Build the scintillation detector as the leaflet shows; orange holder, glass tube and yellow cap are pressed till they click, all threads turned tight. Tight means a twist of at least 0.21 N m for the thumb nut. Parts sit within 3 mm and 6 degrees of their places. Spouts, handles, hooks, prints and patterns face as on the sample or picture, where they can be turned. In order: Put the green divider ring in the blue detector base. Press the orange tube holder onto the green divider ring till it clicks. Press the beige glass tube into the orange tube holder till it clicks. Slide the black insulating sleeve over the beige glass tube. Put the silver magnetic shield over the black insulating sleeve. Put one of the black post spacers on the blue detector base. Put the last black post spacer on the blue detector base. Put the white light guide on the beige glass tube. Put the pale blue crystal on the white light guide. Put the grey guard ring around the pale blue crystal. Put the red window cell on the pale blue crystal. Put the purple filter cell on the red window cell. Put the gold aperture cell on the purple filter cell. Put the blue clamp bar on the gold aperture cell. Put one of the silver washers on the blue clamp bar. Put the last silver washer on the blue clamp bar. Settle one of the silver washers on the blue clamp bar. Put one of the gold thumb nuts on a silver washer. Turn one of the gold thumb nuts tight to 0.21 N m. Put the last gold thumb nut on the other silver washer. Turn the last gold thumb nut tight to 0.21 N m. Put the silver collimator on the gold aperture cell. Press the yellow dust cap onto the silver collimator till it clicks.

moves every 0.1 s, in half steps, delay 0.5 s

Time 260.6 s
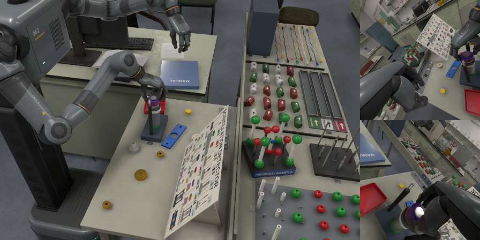C541 R474694504501600499598500522044t517514624i526574625m506573624r486543556e397675431 L500662553499600500437500578024t517474623i525433624m506433625r487460567e415645615

Ri501508500m500509500r500499505
Rt500499500m500506500r500499505
Rr500499506
R500496500r500499506
R501478498
R500454493
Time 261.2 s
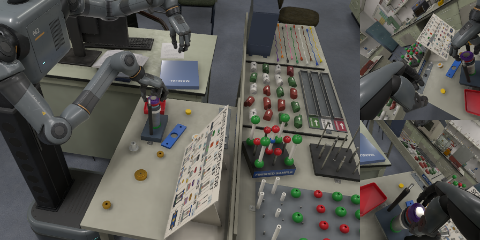C541 R474694504501600499598500522054t516509624i527580625m506580625r487542557e397675431 L500662553499600500437500578024t517474623i525433624m506433625r487460567e415645615

R498436470499502502500
R496432443499504502500t500498500i500503500m500503500
R496446419500506500500
R495468404502506501500i500502500
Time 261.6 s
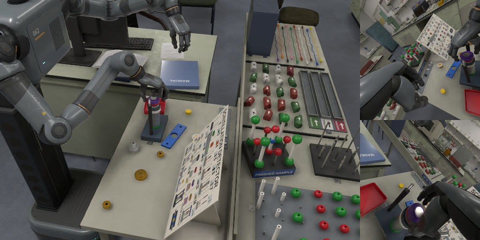C541 R474693504501600499598500522059t517509624i527584625m506584625r487540565e397675431 L500662553499600500437500578024t517474623i525433624m506433625r487460567e415645615

R495504401501506503500
R494534406499508502500e443504444
R493558412500508500500
R490568420500506500500
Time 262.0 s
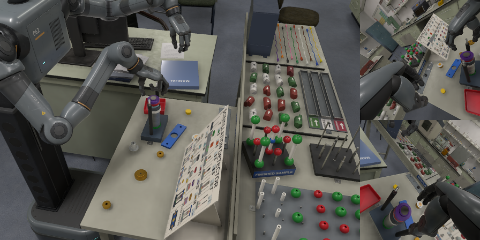C541 R474680496500600499598500520061t517508624i527585625m506585625r487540566e399673429 L500662553499600500437500578024t517474623i525433624m506433625r487460567e415645615

R487576425500506500500
R486576426500508500500
R485578428500508500500
R483580430500508500500
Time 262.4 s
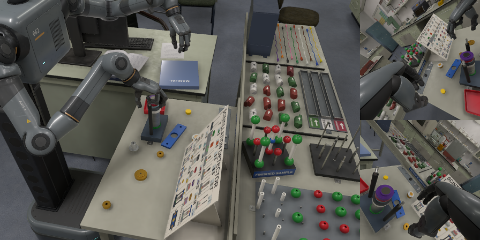C541 R473683475500600500599500515063t516507624i527586625m506587625r487540566e390674419 L500662553499600500437500578024t517474623i525433624m506433625r487460567e415646615

R482580431500506500500
R483580434500506500500
R485582438500506500500
R487580446500506500500
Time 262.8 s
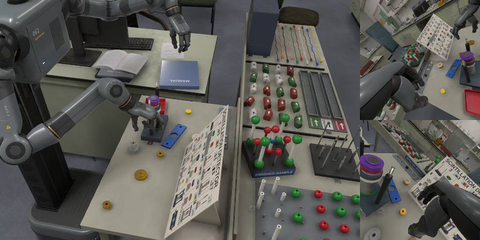C541 R470699459499600501600501510063t516507624i527586625m506587625r487540566e374675411 L500662553499600500437500578024t517474623i525433624m506433625r487460567e415646615

R490568460
R492550476498502499500
R496526488
R498510496499502502500
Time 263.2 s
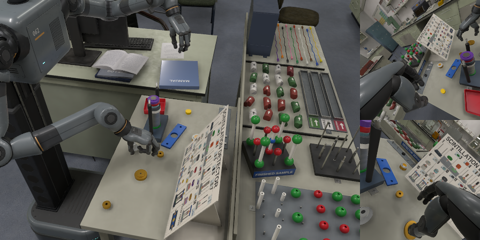C541 R466716445499600501600501505063t516507624i527586625m506587625r487540566e361674407 L500662553499600500437500578024t517474623i525433624m506433625r487460567e415646615

hold
R501500503500500500500
hold
hold
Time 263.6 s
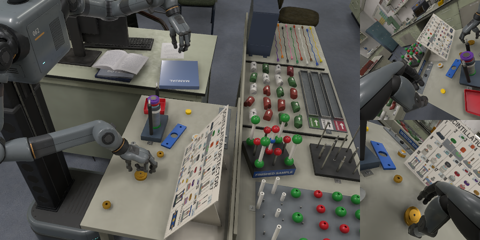C541 R464729437499600501600501502063t516507624i527586625m506587625r487540566e356674407 L500662553499600500437500578024t517474623i525433624m506433625r487460567e415645615

R500506500
R500514500501500498500
R500526500
R500532500
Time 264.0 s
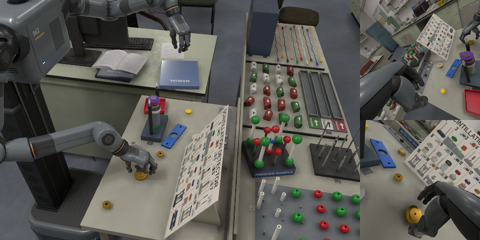C541 R464730437499600501600501502063t516507624i527586625m506587625r487540566e355674408 L500662553499600500437500578024t517474623i525433624m506433625r487460567e415645615

R500522500
hold
hold
Rt500503500i500498500m500497500
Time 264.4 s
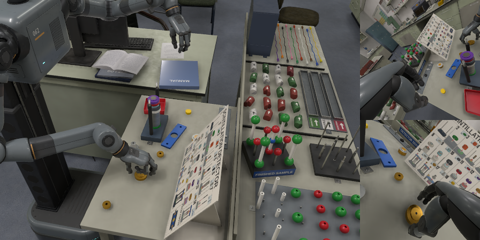C541 R464732437500600501600500502063t516507624i527586625m506587625r487540566e355675408 L500662553499600500437500578024t517474623i525433624m506433625r487460567e415645615

Rt500505500i500495500m500495500
hold
Ri500495500m500495500
Rt501504500i500495500m500495500
Rt501504500i500495500m500495500
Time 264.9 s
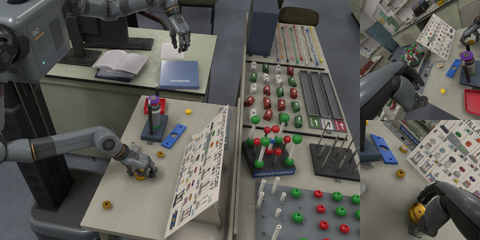C541 R464735437500600501600500502063t516507624i527586625m506586624r487540566e355675409 L500662553500600500437500578024t517474623i525433624m506433625r487460567e415645615

Rt500504500i500495500m500495500
Rt500504500i500495500m500495500
Rt500505500i500495500m500495500
Ri499495500m500501500
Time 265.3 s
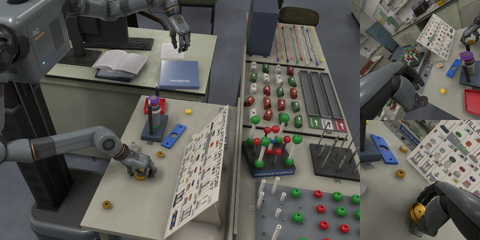C541 R464735437500600501600500502054t516510624i527581625m506581624r487540566e355675409 L500662553500600500437500578024t517474623i525433624m506433625r487460567e415645615

Rt501500500i499494500m500501500
Rt500503500i500498500m500498500
Rt501508499i500497499m500495499r500501499
Rt501513499i500495499m500493499r500500497
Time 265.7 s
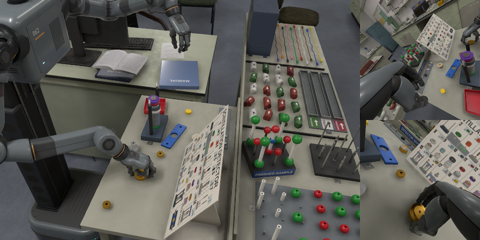C541 R464735437500600501600500502047t517513624i526577625m506576625r487540566e355675409 L500662553500600500437500578024t517474623i525433624m506433625r487460567e415645615

R498500499t501514499i500494499
R501480503t501514498i499493499m500493498r500500497e503494488
R503454509r500500497
R507426526500496500500t500513498r500500497
R511410543500494500500
R515406555500492500500r500500497
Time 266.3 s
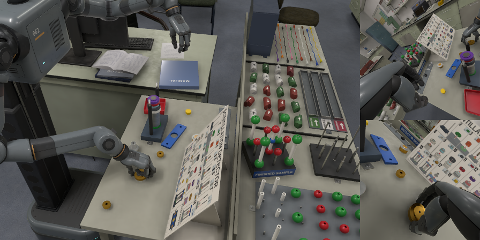C541 R464735437500600501600500502044t517514624i526574625m506574625r487540565e355675409 L500662553500600500437500578024t517474623i525433624m506433625r487460567e415645615

R516408563500490500500
R517412566500490500500
R519412567500492500500r500501498
R519412567500492500500
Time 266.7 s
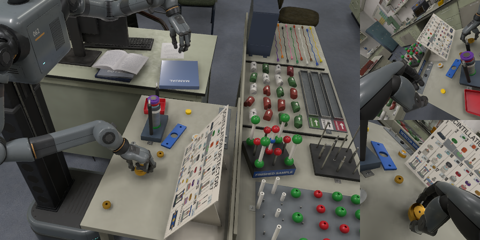C541 R465729438500600501600500502043t517515624i526574625m506574625r487540562e356674407 L500662553499600500437500578024t517474623i525433624m506433625r487460567e415646615

R518414569500490500500
R517416570502490501500r500502499
R517418573502490501500
R516426579500488500500
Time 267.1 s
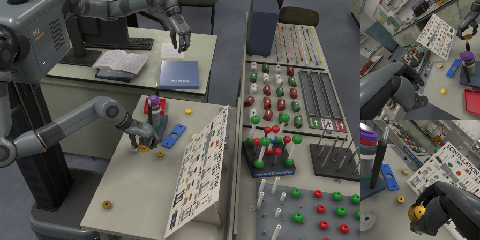C541 R468707452500600501600500510043t516515624i526574625m506574625r487540559e366674407 L500662553499600500437500578024t517474623i525433624m506433625r487460567e415646615

R513436587500488500500
R506462597500488500500
R502488604500490500500
R496522598501490498500
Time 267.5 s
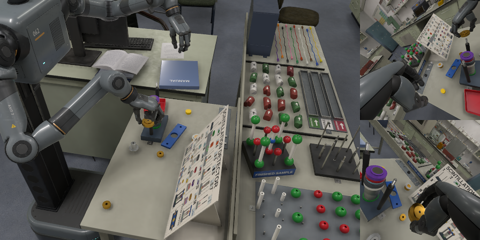C541 R472689467500600501599500516043t516515624i526574625m506574625r487541557e381674412 L500662553500600500437500578024t517474623i525433624m506433625r487460567e415646615

R495546582501490498500e509504530
R494556553
R495550526503496499500
R496530509502498501500
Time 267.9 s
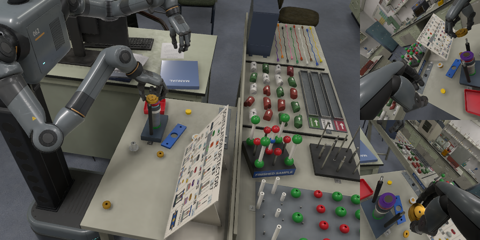C541 R475676485499600501597500525043t516515624i526574625m506574625r486543556e398671421 L500662553499600500437500578024t517474623i525433624m506433625r487460567e415646615

hold
R500500500
hold
hold
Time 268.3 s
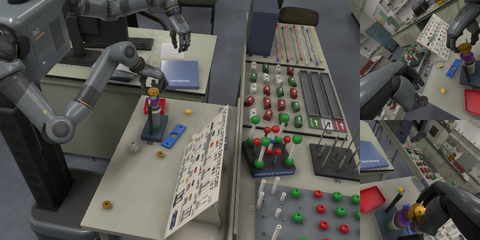C541 R474684503500600500595500531043t516515624i526574625m506574625r486543556e401672429 L500662553499600500437500578024t517474623i525433624m506433625r487460567e415645615

R499504497499500497500
R499508497
R500510500
R500510500
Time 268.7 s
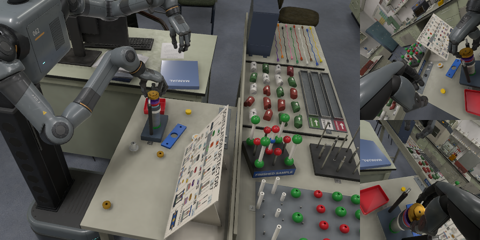C541 R474688504499600501595500532043t516515624i526574625m506574625r486543556e400673429 L500662553499600500437500578024t517474623i525433624m506433625r487460567e415646615

R500510500
R500508500t502513499
hold
hold
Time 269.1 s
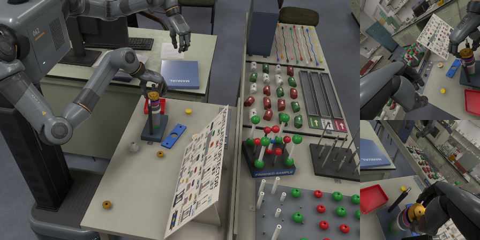C541 R474689504500600501595499532043t516515624i526574625m506574625r486543556e399673429 L500662553499600500437500578024t517474623i525433624m506433625r487460567e415646615

R500502500t501507499i500497499m500497499
Rt499500500i500501500m500500501
Rt500499500m500501500
Rt500499500i500502500m500502500
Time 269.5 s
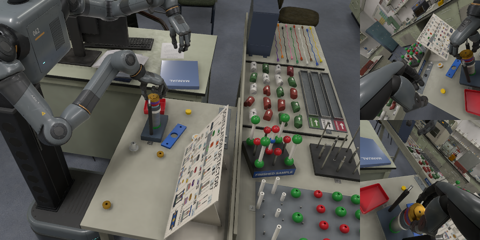C541 R474691504500600500595499532043t516515624i526574625m506574625r486543556e399674429 L500662553499600500437500578024t517474623i525433624m506433625r487460567e415646615

Rt500498500i500502500m500502500
Rt500497500i500503500m500503500
Rt500494500i501508500m500508500r500499504
Rt500496500r500499505
Rt500499500r500499505
Rr500499505
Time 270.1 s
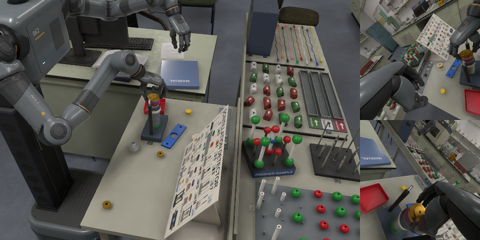C541 R474691504500600501595499532046t516513624i526575625m506576625r486543556e399674429 L500662553499600500437500578024t517474623i525433624m506433625r487460567e415646615

R498486499r500499505 L499508490500504500500t500505500i501494500m500494500
R499464494r500499504 L497522475500512500500t500511500i501488500m500488500
R499446476 L496538455499522502500t500516500i502484500m500484500
R499440442500496500500r500500501 L495552437499530502500t500518500i502483500m500483500
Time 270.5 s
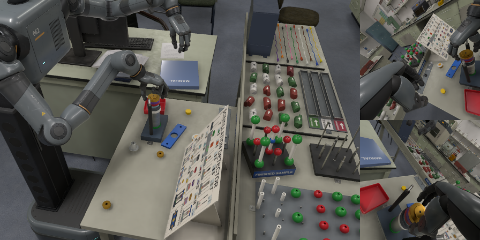C541 R474691504500600501595499532058t516508624i527582625m506582625r487542559e399674429 L500662553499600500437500578024t517474623i525433624m506433625r487460567e415646615

R499444413499494502500 L494560425499534502500t500516500i501485500m500485500
R498456396499494502500 L492562421499536502500t500510500
R498464392500494500500 L492564421499538502500
R500472390500494500500 L493564422499538502500i500499500
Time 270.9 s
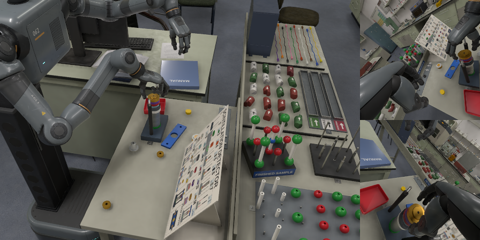C541 R474688504501600501595499532059t516509624i527584625m506584625r487541565e399673429 L500664551499600500440500580034t517478624i526428624m506428625r487460567e415646614

R500474390499494502500 L493564422499536502500
R500478390499494502500 L492564424499536502500
R498478389499494502500 L492566424499536502500
R498478389500494500500 L492566424499536502500
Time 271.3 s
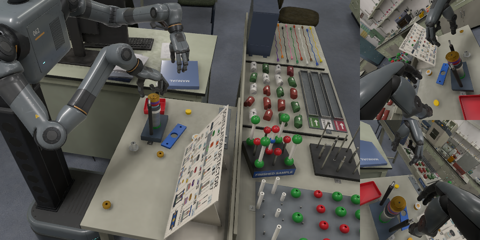C541 R474676487500600500594499535059t516509624i527584625m506584625r487541566e397671420 L498676536498600499461500592072t517497624i528409625m506409625r487460567e421651607

R498478389500494500500 L492566421500536500500
R497480391499494502500 L492566421500538500500
R497480391499494502500 L491568422499538502500
R498478389 L491570422501536503500
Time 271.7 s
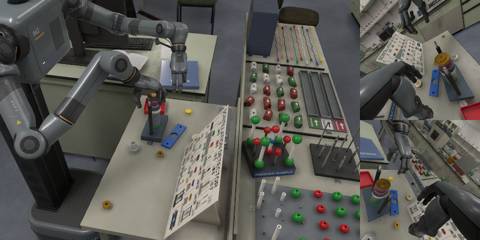C541 R474671464500600500592500539059t516509624i527584625m506584625r487541566e389668408 L496690519496600500488500599075t516499624i528408625m506408625r487460567e429656596

R497478391500496500500 L488574423502534501500
R496480392500494500500 L485576428500530500500
R497482405497494501500 L485574443500524500500
R499486428497496501500 L489562462500516500500
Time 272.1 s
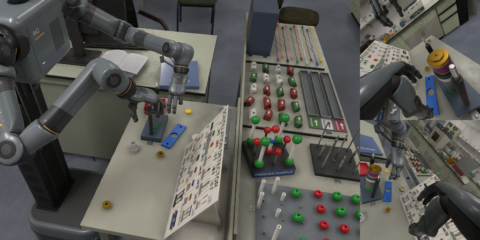C541 R473666440500600501590500544059t516509624i527584625m506584625r487541566e381664399 L495704502495600501516500599075t517499624i528408625m506408625r487460567e436658581

R499490457500498500500 L496540481500508500500
R499496483 L499518494
R498498499
hold
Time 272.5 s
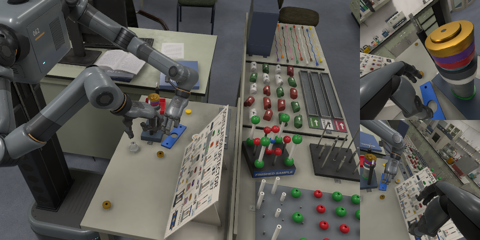C541 R472662416500600501588500547059t516509624i527584625m506584625r487541566e376659393 L492720486493600503541500591075t517499624i528408625m506408625r487460567e441658560

hold
hold
L502506501
L502514501
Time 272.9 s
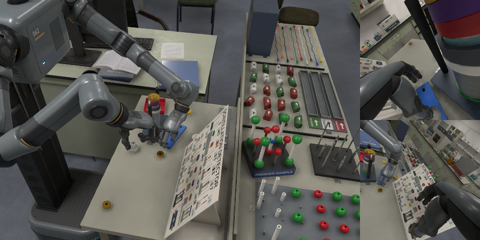C541 R472660405500600501587500549059t516509624i527584625m506584625r487541566e376656391 L490730480493600504548500588075t517499624i528408625m506408625r487460567e442656549

L500522500
L500524500
L500516500
hold
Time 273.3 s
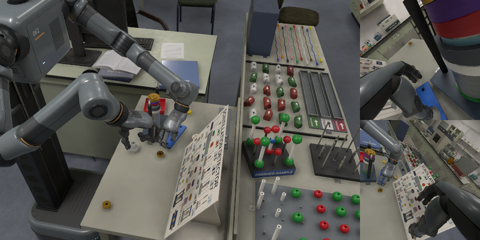C541 R472660406500600500587500549059t516509624i527584625m506584625r487541566e376656391 L490730480493600504548500588075t517499624i528408625m506408625r487460567e441657549

L499504502
Lm500499500
Lt500497500i500503500m500503500
Lt500495500i499506500m500505500
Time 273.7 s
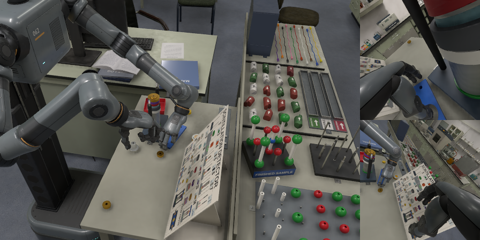C541 R472660406500600500587500549059t516509624i527584625m506584625r487541566e376656391 L491734480493600504548500588075t517499624i528408625m506408625r487460567e441656546

hold
Lt500495500i499505500m500505500
Lt500496500i499505500m500505500
Lt500496500i499505500m500505500
Lt500501500i500505500m500505500
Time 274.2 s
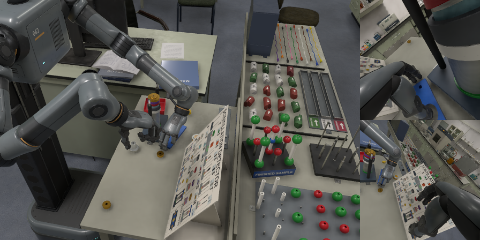C541 R472660406500600500587500549059t516509624i527584625m506584625r487541566e376656391 L491734480493600503548501588074t517498624i528408625m506408624r487460567e441656545

Li500501500m500505500
Lm500505500
Li500499500m500505500
Lm500505500
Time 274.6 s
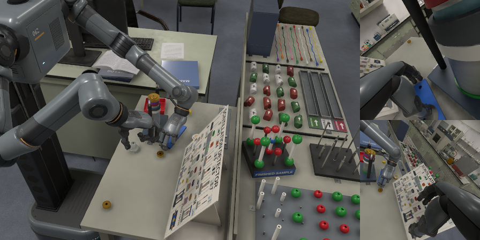C541 R472660406500600500587500549059t516509624i527584625m506584625r487541566e376656391 L490734480493600503548501588063t517493624i527415625m506412624r487460567e441656545

Lt500496500i500502500m500501500
Lt501488500i500506500m500504500r500500498
Lt501480499i499510500m500508499r500500497
L501500503t501478498i499510499m500510498
L501488503t501478498i499512499m500512498r500500497
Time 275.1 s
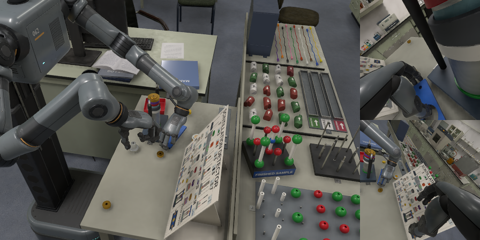C541 R472660406500600500587500549059t516509624i527584625m506584625r487541566e376656391 L490734480493600503548501588061t516494624i527417625m506418624r487460567e441656545

L499478502r500500497
L500480500
L500490500t502478497r500500497
hold
hold
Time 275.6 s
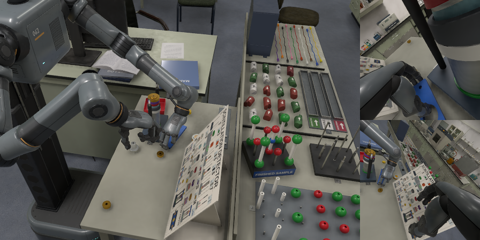C541 R472660406500600500587500549059t516509624i527584625m506584625r487541566e376656391 L490734480493600503548500588056t516491624i527418625m506418624r487460564e441656545

L502474501502498501500r500499498
L501448503502496501500
L498420506500492500500
L495404508500488500500r500499498
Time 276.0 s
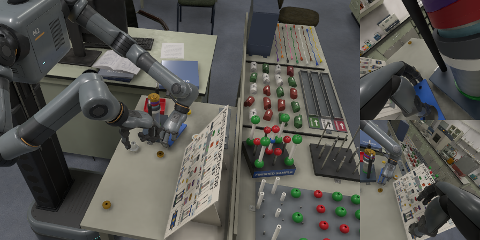C541 R472660406500600500587500549059t516509624i527584625m506584625r487541566e376656391 L490731480493600503548500588056t516492624i527419625m506419624r487460560e441657548

L493392507501488498500
L490390508502488501500e507486552
L487390508502486501500
L484390511502486501500
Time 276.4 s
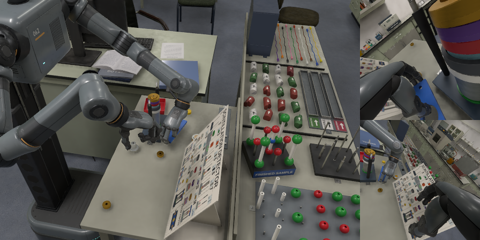C541 R472660406500600500587500549059t516509624i527584625m506584625r487541566e376656391 L491724481493600504546500589056t516492624i527419625m506419624r487459558e442657551

L475394513502486501500
L466398516500484500500
L448418521500484500500
L432444528502484501500
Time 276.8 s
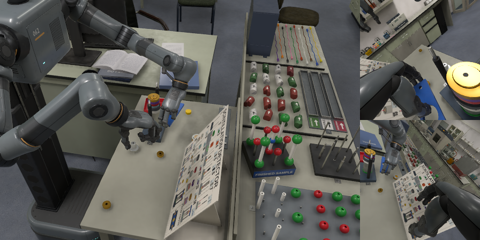C541 R472660406500600500587500549059t516509624i527584625m506584625r487541566e376656391 L489701483493600504537499593056t516492624i527419625m506419624r487458556e442656564

L441482521502488501500
L460512514502492501500
L481518507
hold
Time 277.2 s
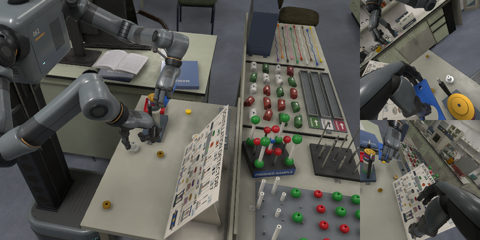C541 R472660406500600500587500549059t516509624i527584625m506584625r487541566e376656391 L483679486493600503526499597056t516492624i527419625m506419624r487458556e443653573

Lt503477498r500499500
hold
hold
L500504500
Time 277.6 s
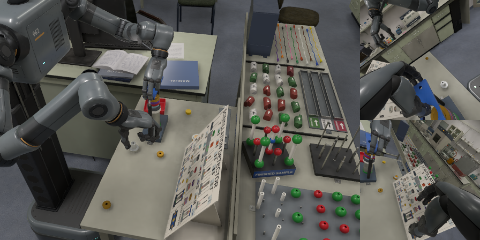C541 R472660406500600500587500549059t516509624i527584625m506584625r487541566e376656391 L472677490493600503518498598056t516492624i527419625m506419624r487458556e437656582

L500508500499502502500
L500512500
L500510500
L500510500
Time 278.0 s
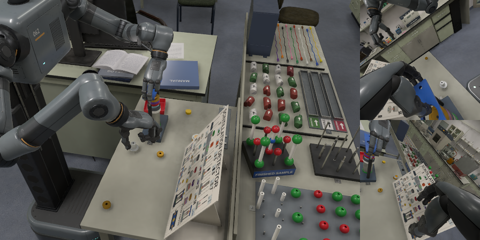C541 R472660406500600500587500549059t516509624i527584625m506584625r487541566e376656391 L472677490492600503518498598056t517492624i527419625m506419624r486457556e437657582

L500510500
L500510500
L499506502
hold
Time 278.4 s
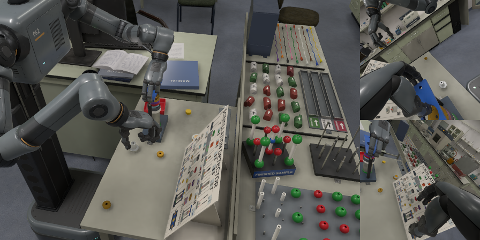C541 R472660406500600500587500549059t516509624i527584625m506584625r487541566e376656391 L472679490491600503519499598056t517492624i527419625m506419624r486457556e436657582

hold
hold
L498510499
L498522499
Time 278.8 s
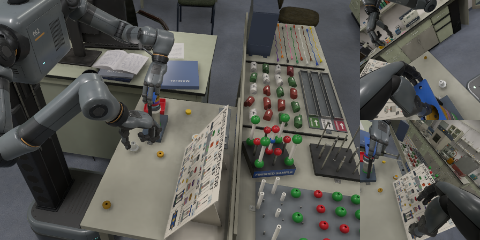C541 R472660406500600500587500549059t516509624i527584625m506584625r487541566e376656391 L472681490491600503519499598056t517492624i527419625m506419624r486457556e436658582

L500528500
L500524500
L500514500
hold
hold
